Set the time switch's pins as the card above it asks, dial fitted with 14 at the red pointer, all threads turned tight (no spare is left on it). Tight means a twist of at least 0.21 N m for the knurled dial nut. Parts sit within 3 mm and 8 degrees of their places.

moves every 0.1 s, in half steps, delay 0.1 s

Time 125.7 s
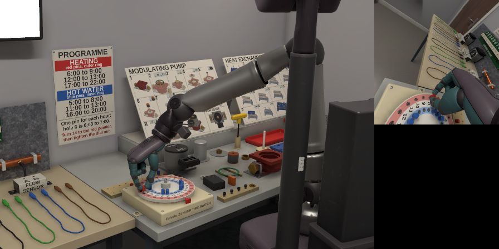C516 R473626532500600500407500463000t515537624i516557625m507545563r490543556l478542551e575535528

R504506499
R504504499
R502504499
R502506499t502510497
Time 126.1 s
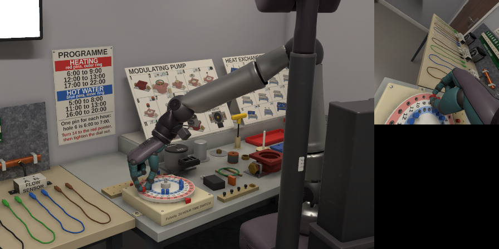C516 R473627532500600500407500463000t515537624i516557625m507545563r490543556l478542551e574535528

R502506499
R502506499
hold
hold
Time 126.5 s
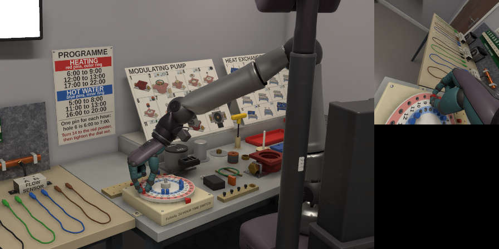C516 R473628532500600500407500463000t515537624i516557625m507545563r490543556l478542551e574535529

hold
Rt501505498i500495498
Rt500501500i500499500
Rt500498500i500502500
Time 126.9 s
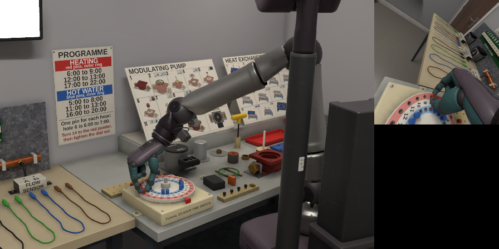C516 R473629532500600500407500463000t515536624i516557625m507545563r490543556l478542551e574535529

Rt500496500i500504500
Rt500497500
Rm500500501
Rt500499500i499502500m500500502r500499502l500499501
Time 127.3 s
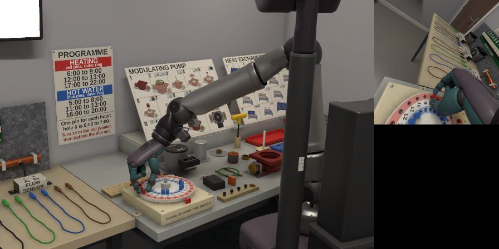C516 R473629532500600500407500463005t515533624i516560625m507545563r490543556l478542551e574535529

Rm500499507r500498506l501498505
R502490499t500499500m500499504r500498505l500499504
R502476499m500499507r500497504l500499503
R499462513500508500500m500500505r500498503l501498503
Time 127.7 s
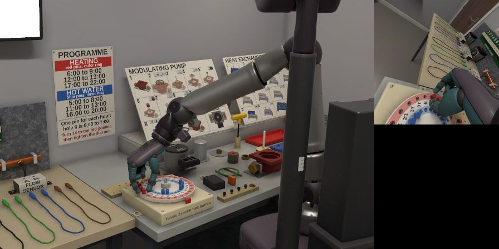C516 R473628532500600500407500463006t515532624i515562625m507544568r490541560l478540555e574535529

R490456536500524500500m499500505r500499503l501499503
R478462566500538500500
R466474592498546501500
R458492612500548500500m500500501r500501501l500500501
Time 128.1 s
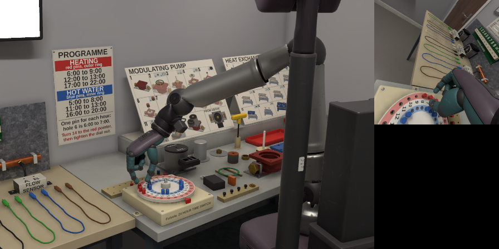C516 R472623535500600500404500471007t515531624i515562625m506544573r490539564l479538558e575535527

R455504621500548500500r500501501l500500501
R460528611500548500500r500501501l500500501e444514523
R469558588501548502500r500500501
R480580556501548502500r500500501
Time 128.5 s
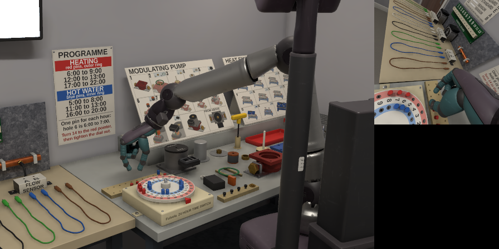C516 R464622556500600499400500502006t515531624i515562625m506543574r490540565l478539559e568537532

R491582529503548501500
R499566509503538501500
R504544499502524499500
R504522499
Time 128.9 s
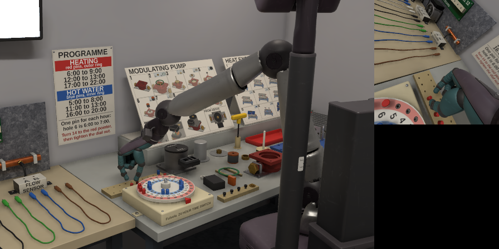C516 R461635564500600500404500530006t515531624i515562625m506543574r490540566l478539559e559539531

R504510499
hold
hold
hold
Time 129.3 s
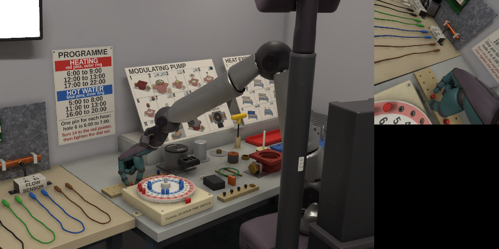C516 R461639564500600500406500534006t515531624i515562625m506543574r490540566l478539559e557539530

Rt500504500i500496500
hold
Rt500504500i500496500
Rt500504500i501496500
Rt500504500i501495500
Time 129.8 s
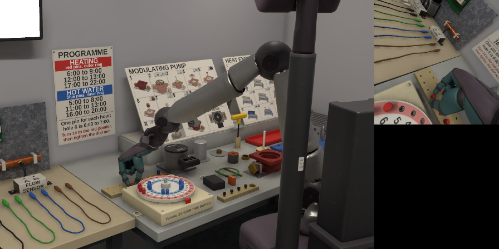C516 R461639564500600500406500534001t515535624i516559625m506543574r490540566l478539559e557539530

Rt500502499i500497499
Rt501506497i501494497m500500498r500501498l501501499
Rt501511496i501490496m500500497r500500497l501501497
R502496499m500500497r500500497
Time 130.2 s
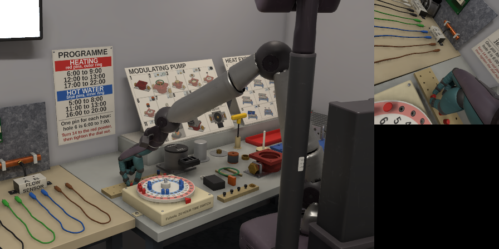C516 R461639564500600500406500534000t515536624i516557625m506544574r490540566l479539559e557539530

R502484499i502491497m500500497r500500497l501500497
R502468499i502490496m500500497r500500497
R504442499501496502500m500500497r500500497l500500498
R507422495501490502500m500500497r500500497l500500498
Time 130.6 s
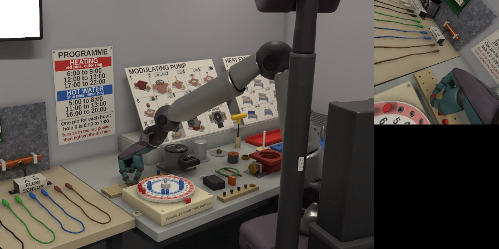C516 R461637564500600500406500534000t515537624i516557625m506544570r490540562l479540555e558539529

R516406481500488500500
R531404463500486500500m500500497r500501497l500501498
R548426435498486501500
R565456416498486501500i501491497m500500497
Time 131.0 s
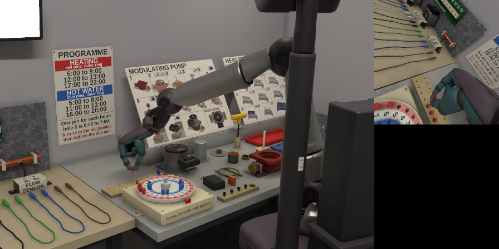C516 R463623561500600500404500528000t515537624i517557625m506544567r491540558l479540553e567536527

R575482404500486500500r499501499l500501499
R580494400500486500500
R581498397500486500500t502509497m500501498r499501499l500501499
R580500400499486498500
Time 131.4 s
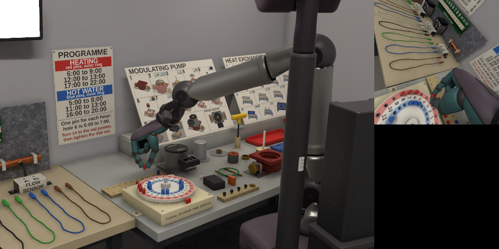C516 R474617546499600500402499520000t515537624i516557625m506544564r490542557l478541551e582534520

R575508404499486498500
R568520413499486498500
R550538439500488500500
R528548466500488500500
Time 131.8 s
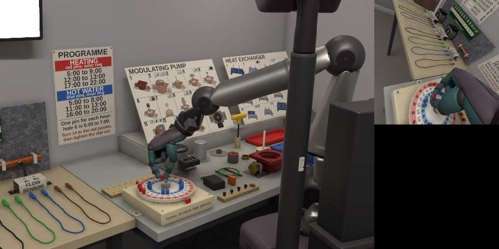C516 R487618529500600500401500512000t516537624i516557625m506545562r490542556l478542551e596534515

R512542487
R503528497
R502512499498498501500
hold
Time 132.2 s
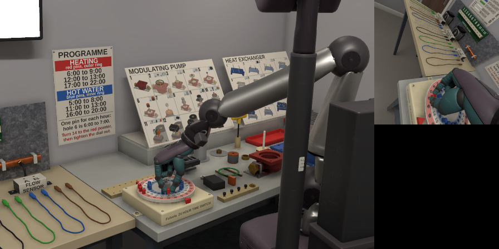C516 R491625525500600500400500507000t516537624i516557625m506545562r490542556l478542551e597534515

hold
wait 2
R503500501
R503502501
R503504501
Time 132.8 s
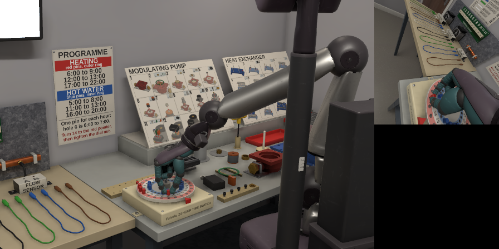C516 R491626525499600500400499506000t516537624i516557625m506545562r490542556l478542551e597534515

R503504501
R503504501
R503504501
R503506501
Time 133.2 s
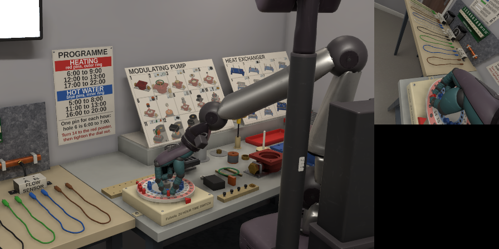C516 R491627525499600500400499506000t516537624i516557625m506545562r490542556l478542551e596534516

R503506501
R502506499
R502506499
hold
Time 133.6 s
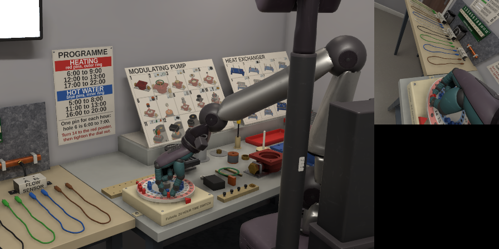C516 R491628525499600500400499506000t516537624i516557625m506545562r490542556l478542551e596534516

R501502502
hold
hold
R502500499
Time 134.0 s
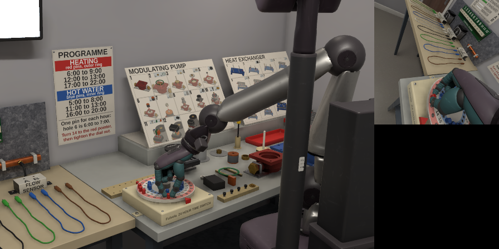C516 R491629525499600500400499506000t516537624i516557625m506545562r490542556l478542551e595534516

hold
hold
Rt500505499i501495499
R503500501t500501500i500501500
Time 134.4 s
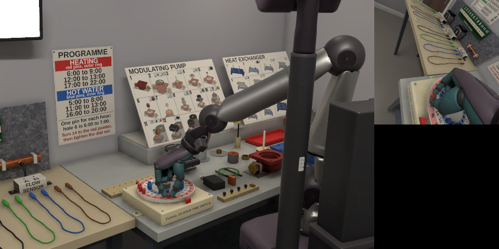C516 R491629525499600500400499506000t516537624i516557625m506545562r490542556l478542551e595534516

Rt500498500i500502500
Rt500497500i499503500
hold
Rm500500501
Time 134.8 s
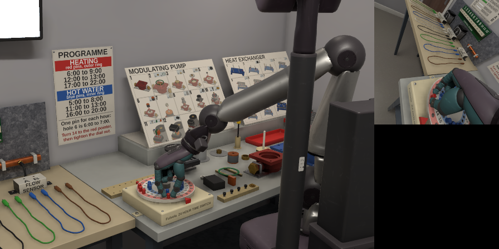C516 R491629525499600500400499506003t515535624i516559625m506545562r490542556l478542551e595534516

Rt500498500i500502500m500500502r500498503l500500503
Rm500499507r500499506l501498505
R502492499m500499505l500499503
R502478499m500499507r500500503l501498505
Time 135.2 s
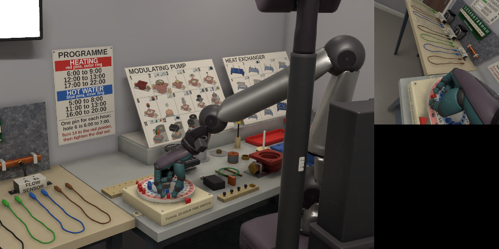C516 R491629525499600500400499506006t515532624i516562625m506544567r490540560l478541555e595534516

R498460507500502500500t500499500m500500505r500500502
R491446521500508500500m500500505r500500502
R476448545500512500500r500500502l500500502
R458464571502514499500r500500502
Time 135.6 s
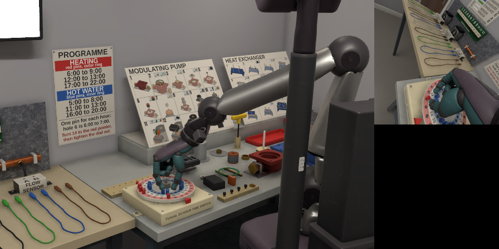C516 R490622527499600500400499508007t515531624i516562625m506544573r490540564l479539559e597534515

R444482596500516500500r500500502
R437494605500516500500
R436498609500516500500
R437500607502514499500
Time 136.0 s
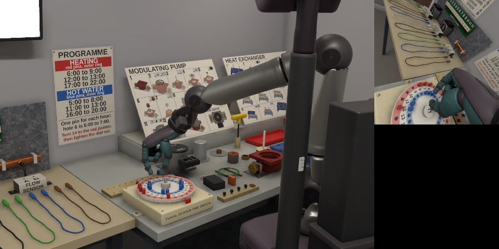C516 R480619542500600499402500518007t515531624i516562625m506544574r490540566l478539560e588534518

R439506606502514499500
R440518603501516502500
R449540587501516502500
R464570565501516502500e423518529
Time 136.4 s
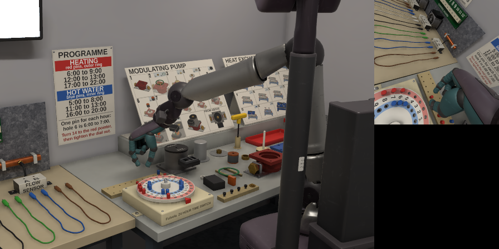C516 R469621560500600500403500526007t515531624i516562625m506544574r490540566l478539560e574535525

R480586537503514501500
R493584515503514501500
R500564504501512502500
R502540499500508500500
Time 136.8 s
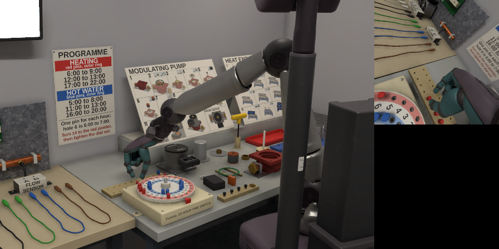C516 R465635567500600500406500534007t515531624i516562625m506544574r490540566l478539560e562538529

R504522499500504500500
hold
hold
R502498499
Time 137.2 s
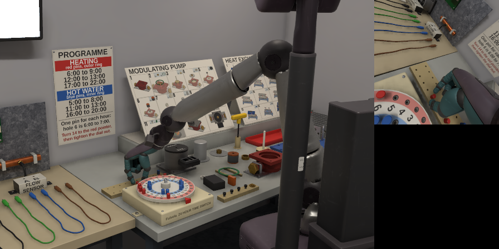C516 R465639567500600500407500537007t515531624i516562625m506544574r490540566l478539560e559539529

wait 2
Rt500504500i500495500
hold
Rt500504500i500495500
Rt500504500i501495500
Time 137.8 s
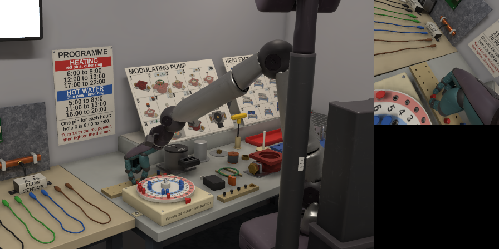C516 R465639567500600500407500537002t515534624i516558626m506544574r490540566l478539560e559539529

Rt500499500i500498500
Rt500504499i501495498m500500499r500500499l501500499
Rt501509497i502491496m500500497r500500497l501500497
Rt501512496i502490496
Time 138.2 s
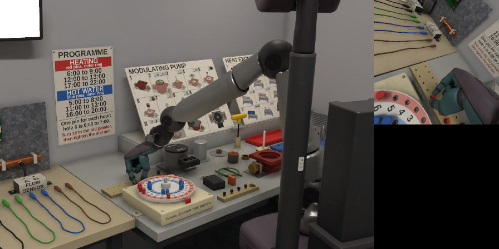C516 R465639567500600500407500537001t515534624i516556626m506544574r490540566l479539560e559539529

R502490499m500500497r500500497l501500497
R502478499i501490497m500500497r500500497
R502454499m500500497l500500498
R504432499500504500500m500500497r500500497l500500498
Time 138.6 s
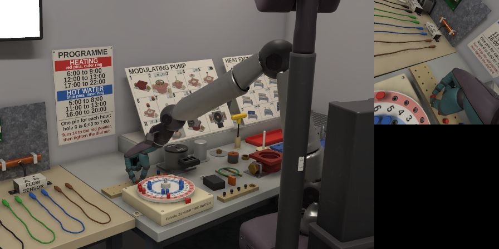C516 R465637567500600500407500537000t515536624i516556625m507544569r490540561l479539556e560538529

R514412491500506500500
R531402480500508500500i502489496m500500497r500501497l500501498
R555412465500508500500
R580440451500510500500m500500497r500501498l500501498
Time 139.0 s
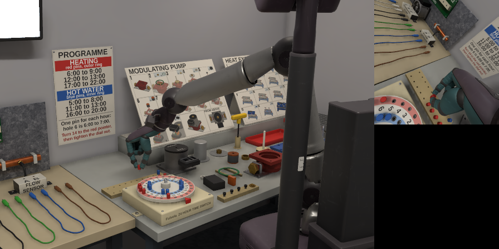C516 R468622565500600500408500540000t515536624i516556626m507544566r490541558l479540553e567536525

R598470438500510500500
R607490432500508500500
R609498432500508500500t502510497m500501499r500501499l500501499
R609500432500508500500
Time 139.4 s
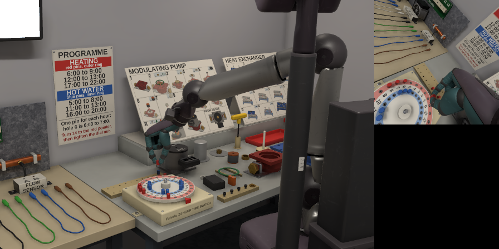C516 R484617555500600500411499545000t515536624i516556626m507544564r490541557l478541552e586534519

R608504434500508500500
R602514436499508498500
R582530450499508498500
R552546468499508498500
